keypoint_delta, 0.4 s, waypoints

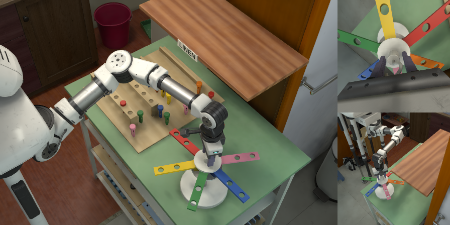R 143 1203 794, 0 100 0, -22 0 98, 46. Camera 1411, 1 77 63, 100 -1 0

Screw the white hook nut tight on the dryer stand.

R500500501544500534456500464
